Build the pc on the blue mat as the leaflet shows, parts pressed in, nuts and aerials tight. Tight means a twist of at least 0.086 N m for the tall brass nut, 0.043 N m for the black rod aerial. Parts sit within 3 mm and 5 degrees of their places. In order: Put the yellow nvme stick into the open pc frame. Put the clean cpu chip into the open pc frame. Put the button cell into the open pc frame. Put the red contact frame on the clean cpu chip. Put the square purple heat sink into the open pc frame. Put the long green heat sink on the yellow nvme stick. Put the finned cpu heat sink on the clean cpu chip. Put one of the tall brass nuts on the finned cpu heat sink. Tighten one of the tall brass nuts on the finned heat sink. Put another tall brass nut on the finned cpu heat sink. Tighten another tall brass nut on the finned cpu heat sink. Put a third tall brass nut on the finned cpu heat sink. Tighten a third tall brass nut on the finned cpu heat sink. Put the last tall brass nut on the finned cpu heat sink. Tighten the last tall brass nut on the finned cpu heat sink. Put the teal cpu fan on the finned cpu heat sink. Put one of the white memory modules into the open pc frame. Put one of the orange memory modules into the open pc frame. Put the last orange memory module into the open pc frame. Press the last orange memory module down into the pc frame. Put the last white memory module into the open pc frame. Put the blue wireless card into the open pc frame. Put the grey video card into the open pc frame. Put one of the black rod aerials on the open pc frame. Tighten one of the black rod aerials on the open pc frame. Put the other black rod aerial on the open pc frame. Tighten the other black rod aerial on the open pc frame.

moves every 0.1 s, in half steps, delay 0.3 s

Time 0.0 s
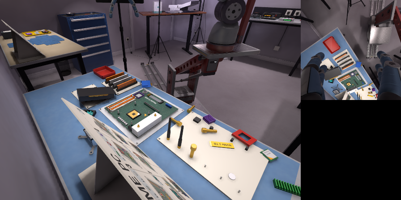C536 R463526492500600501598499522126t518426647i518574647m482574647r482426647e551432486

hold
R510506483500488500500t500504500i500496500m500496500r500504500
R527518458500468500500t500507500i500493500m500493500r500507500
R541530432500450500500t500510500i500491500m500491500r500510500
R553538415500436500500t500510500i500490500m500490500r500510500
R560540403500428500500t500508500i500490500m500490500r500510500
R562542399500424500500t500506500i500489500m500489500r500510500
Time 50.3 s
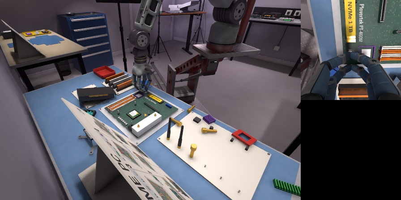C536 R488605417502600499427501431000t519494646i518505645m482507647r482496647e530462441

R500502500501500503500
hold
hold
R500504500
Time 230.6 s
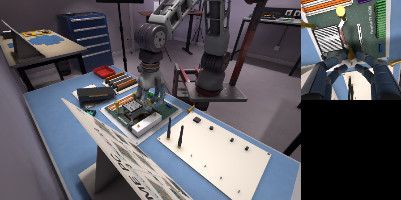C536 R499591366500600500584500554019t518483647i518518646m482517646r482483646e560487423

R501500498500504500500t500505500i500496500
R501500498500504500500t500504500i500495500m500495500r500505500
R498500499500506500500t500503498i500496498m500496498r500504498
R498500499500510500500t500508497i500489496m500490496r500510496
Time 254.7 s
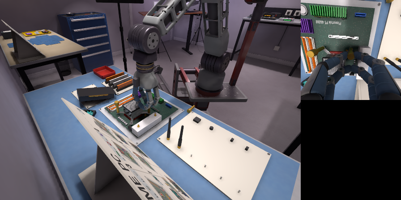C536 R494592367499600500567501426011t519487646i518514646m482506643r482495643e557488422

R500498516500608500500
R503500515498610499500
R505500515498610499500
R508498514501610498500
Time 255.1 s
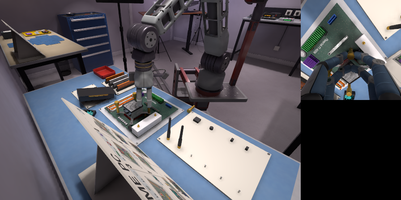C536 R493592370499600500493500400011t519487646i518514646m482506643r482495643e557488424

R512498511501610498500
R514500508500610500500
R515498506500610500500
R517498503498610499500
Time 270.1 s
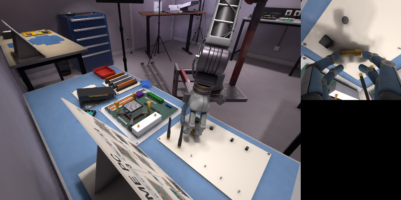C536 R535603347486599492501492400056t518465646i518537647m482528645r482472645e576484419

Rm500503500
hold
Rr500499500
hold
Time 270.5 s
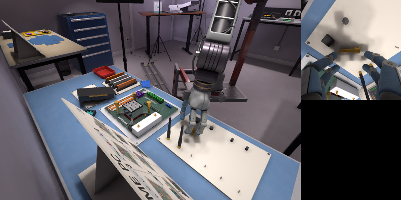C536 R535601347486599492501492400066t518460646i518541647m482539647r482461646e577484420

R500500500500502500500t500501500m500499500r500501500
R501496498499516497500t500505500i500496499m500495500r500505500
R501490498500534496500t500508500i500492499m500492500r500508500
R504492498501556494500t500510500i500489500m500489500r500511500
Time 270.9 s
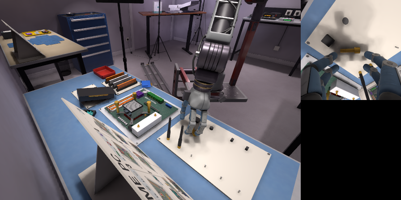C536 R535601347486599492501492400065t518460646i518541647m482540646r482460646e577484420

R506496497500574491500t500511500i500489500m500489500r500511500
R509500496503584490500t500511500i500488500m500489500r500511500
R508502498505590491500t500505500i500495500m500495500r500505500
R509502496506592494500t500503500i500495500m500496500r500504500
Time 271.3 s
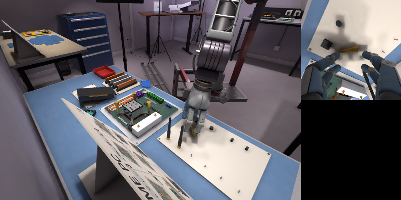C536 R535600347488599496477493403051t518467646i518534646m482533647r482467647e577484419

R509500496506590497500t500502499m500497499r500503499
R509500496508584498500t500505499i500494498m500493498r500507498
R506500497507576499500t500501500i500499500m500499500r500501500
R504500498506560501500t500501500i500497499m500498500r500502500
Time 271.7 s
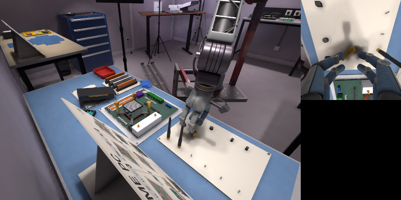C536 R537600347493600504423498437032t518477646i518525646m482524647r482476647e575486415

R504500498506544501500t500498501i500501501m500502501r500497501
R503500499504526500500r500498501
R501500498500510500500
R500500500
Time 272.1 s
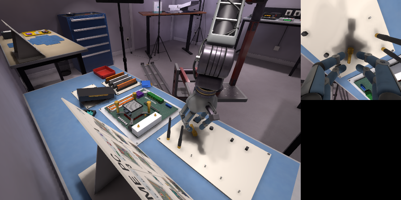C536 R539600346498599512401500487026t518479646i518522646m482520646r482480646e573488411

R500500500500500500500
hold
hold
hold
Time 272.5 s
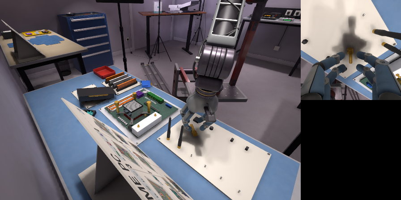C536 R539599346499599513400500499028t518478647i518522646m482521646r482478647e573489410

R502506497521500500500
R501512494541498500500
R501516489553498500500
R501514489555498501500
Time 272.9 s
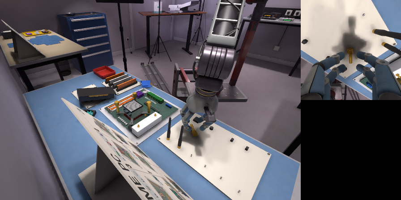C536 R539599346499599515400500499028t518478647i518522646m482521646r482478647e573489410

R500514491547500502500
R501510494537500500500
R501504498521500500500
hold
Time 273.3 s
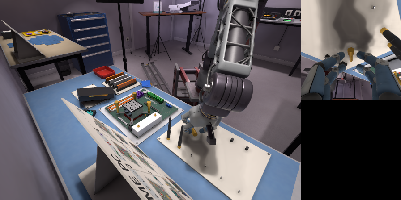C536 R539602345499586550400500498028t518478647i518522646m482521646r482478647e570500392

hold
hold
R500502500
R500506500
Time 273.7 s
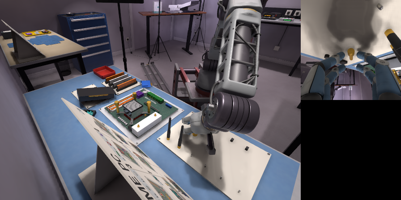C536 R539602345499579561400500498028t518478647i518522646m482522646r482478647e568508384

R500510500
R500512500
R500512500
R500500500
hold
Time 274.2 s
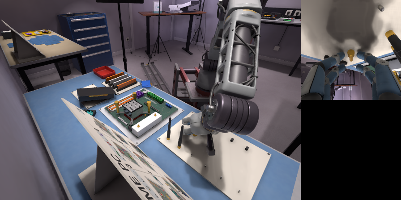C536 R539604345499579561400500498028t518478647i518522646m482522646r482478647e568508384

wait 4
Rt500501500r500501500
Rt500504500i500496500m500497500r500505500
Rt500508500i500493500m500493500r500508500
Rt500505500i500490500m500490500r500505500
Rt500505500i500495500m500496500r500506500
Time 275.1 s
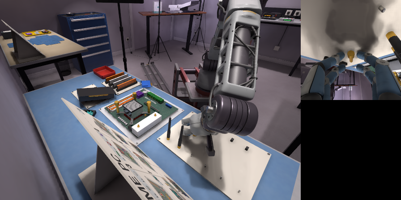C536 R539604345499579561400500498028t518478647i518522646m482522646r482478647e568508384

Rt500505500i500495500m500495500r500505500
Rt500504498i500496498m500496498r500505498
Rt500508496i500488495m500490496r500510495
Rt500511495i500483492m500487494r500513493
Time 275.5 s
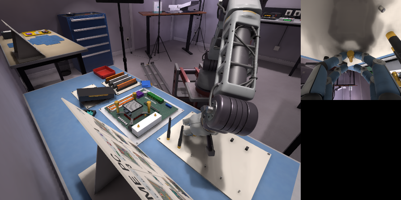C536 R539604345499579561400500498015t518484647i518515647m482514646r482485647e568508384

Rt500507497i500489495m500494497r500506497
Rt500504498i500493497m500501500r500499500
Ri500493498r500499501
hold
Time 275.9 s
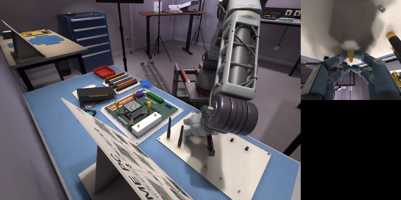C536 R539604345499579561400500498012t518486646i518514646m482506643r482494643e568508384

hold
R500476500
R500444500
R500410500
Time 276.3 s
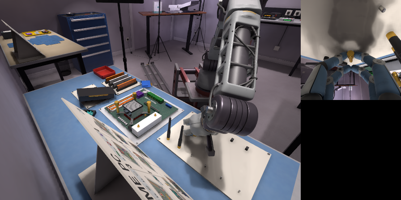C536 R539604345499579561400500498013t518485646i518514646m482508644r482492644e568508384

R498390499501498498500t500506498i500492497m500498500r500502499
R497390498501480489500t500507498i500490496m500496499r500504498
R494408499502456476500t500509497i500488495m500494498r500506497
R478436502506434462500t500510496i500486494m500493497r500507497
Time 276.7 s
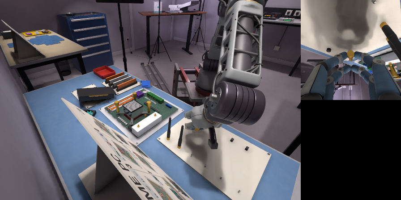C536 R539593345499579561400500498013t518485646i518514646m482508644r482492644e569505387

R456464505510420455500t500511495i500484493m500492496r500508496
R439486506512412451500i500483493m500491496r500509496
R429496508512410451500t500511495
R423500507514410451500
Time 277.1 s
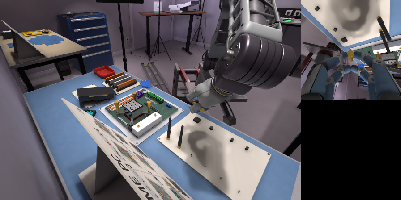C536 R537574345494579561406516470012t518486646i518514646m482506644r482494643e571500392

R424500507519412451500
R424502507523412451500
R424500507525412452500
R424502507528412451500
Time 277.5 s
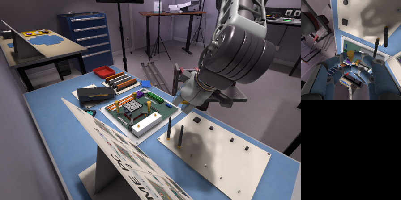C536 R522572346483578560454548425011t518486646i518514646m482506643r482494643e568501393

R426500508529414452500
R427502507532414452500
R429504508534414453500
R439516506537416452500
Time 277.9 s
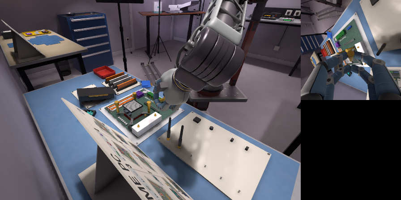C536 R506572348472575560525566429011t518486646i518514646m482506643r482494643e563502392

R453528505540418454500
R468542503543420453500
R477550503546420452500
R483554502544424456500
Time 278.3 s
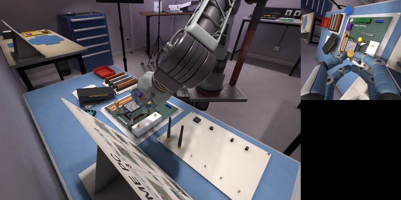C536 R490573350462572558579558479011t518486646i518514646m482506643r482494643e559504393

R487552502540432458500
R490546501531450469500
R490540501520468481500
R493526501510482490500t500508497i500487495m500495498r500505498
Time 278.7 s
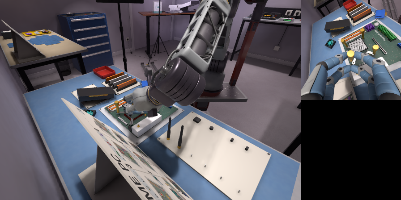C536 R484583350453568556587523544011t518486646i518514646m482506643r482494643e557506391

Rt500504498i500492497m500501500r500500501
Rt500504499i500493498r500499501
Rm500501500
Rr500500499
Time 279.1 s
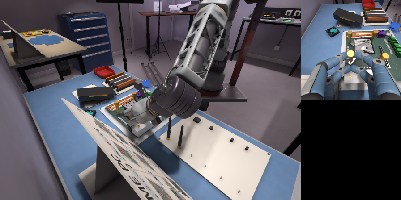C536 R482591350450567555574500568012t518486646i518514646m482506643r482494643e556508389

Rt500505498
hold
hold
hold
R502500497
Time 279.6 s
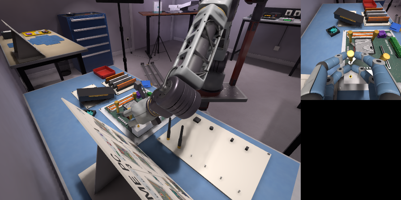C536 R482592350450567555573500568013t518485647i518514646m482508644r482493644e556508389

R503500495
R502502497
R501506498
R500510500
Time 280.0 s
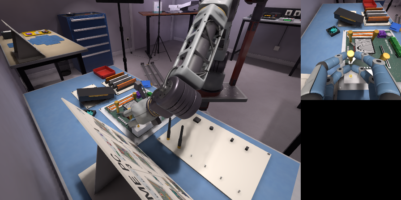C536 R482592350450567555573500568013t518486646i518515646m482508644r482492644e556508389

R500510500
R500510500
R500512500
R500512500
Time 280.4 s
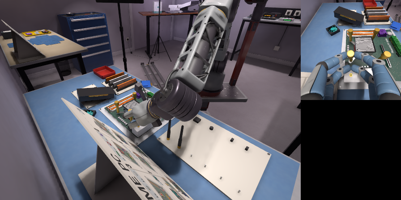C536 R483593350450567555573500568013t518486646i518515646m482508644r482492644e556509388

R500510500
R500500500i500491497m500499500r500502500
Rt500505498i500490496m500498499
Rt500506498m500497499r500503499
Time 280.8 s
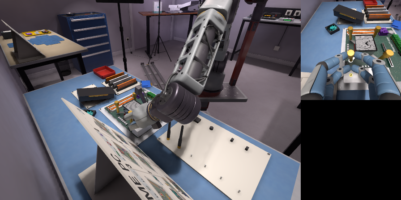C536 R483595350450567555573500568012t519486646i518515646m482508644r482492644e556510388

Rr500503499
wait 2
R498494499488502489500t500505498i500492497
R498490499474504476500t500502500i500497499m500499500r500501500
R496484500460506466500t500499500i500501500m500501500r500499500
R493482501449510457500
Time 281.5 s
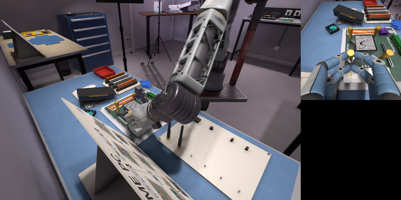C536 R483595350450567555573500568012t518486646i518514646m482507644r482493644e556510388

R491480504441518455500t500499500m500501500r500499500
R489482503441526457500t500499500i500500499m500501500r500498500
R489484503451524465500t500497500i500502500m500503500r500497500
R492490502462520474500i500503500m500503500r500497500
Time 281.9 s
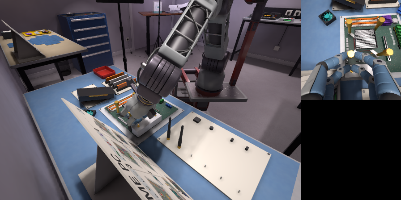C536 R483593349470589535577500564015t518485646i518516647m482508644r482493644e552503398

R495494501477512487500
Rm500502500r500498500
R501500498498500499500i500499500m500505501r500495501
Rt500499500i500499500m500506502r500494502
